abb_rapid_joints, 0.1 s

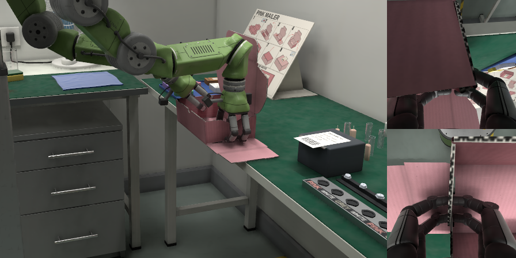R joints -11 5 28 59 37 -112 -44, 509 -116 755, 0 0 -100, -2 100 0, 0, tips 19 -8 129, 18 5 129, -18 7 130, -18 -8 130. L joints -25 -36 52 67 -26 -51 -35, 527 107 807, 78 11 -62, -3 99 15, 10, tips 18 12 128, 18 -13 127, -18 -7 126, -18 13 124. Torso joints 737. Base. Camera -136 -1403 1281, 36 87 -32, 93 -38 2
T_ROB_R: MoveAbsJ [-10.5,4.5,27.6,59.4,36.8,-112.1,-44.2], vmax, fine, tool0;
T_ROB_R: g_MoveTo 0.0;
T_ROB_R: Set_thumb [19.0,-8.1,129.1];
T_ROB_R: Set_index [18.4,4.6,128.8];
T_ROB_R: Set_middle [-18.4,6.8,130.0];
T_ROB_R: Set_ring [-18.4,-7.7,130.0];
T_ROB_L: MoveAbsJ [-25.3,-36.0,52.1,66.8,-25.7,-50.8,-34.7], vmax, fine, tool0;
T_ROB_L: g_MoveTo 9.6;
T_ROB_L: Set_thumb [18.3,12.1,128.3];
T_ROB_L: Set_index [18.4,-13.5,127.2];
T_ROB_L: Set_middle [-18.4,-7.0,126.0];
T_ROB_L: Set_ring [-18.4,12.9,123.7];
Set_torso [737.3];
Set_base [0.0,0.0,0.0];

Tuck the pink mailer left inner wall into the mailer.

T_ROB_R: MoveAbsJ [-10.5,4.7,27.7,59.3,37.0,-112.4,-44.5], vmax, fine, tool0;
T_ROB_R: g_MoveTo 0.2;
T_ROB_R: Set_thumb [18.0,3.9,122.1];
T_ROB_R: Set_index [18.4,-13.4,116.8];
T_ROB_R: Set_middle [-18.4,-16.2,111.0];
T_ROB_R: Set_ring [-18.4,16.3,110.0];
T_ROB_L: MoveAbsJ [-25.6,-34.8,50.5,65.0,-26.6,-50.3,-33.4], vmax, fine, tool0;
T_ROB_L: g_MoveTo 0.0;
T_ROB_L: Set_thumb [18.3,5.0,126.4];
T_ROB_L: Set_index [18.4,-7.4,124.5];
T_ROB_L: Set_middle [-18.4,-4.1,124.8];
T_ROB_L: Set_ring [-18.4,4.4,125.1];
Set_torso [735.9];
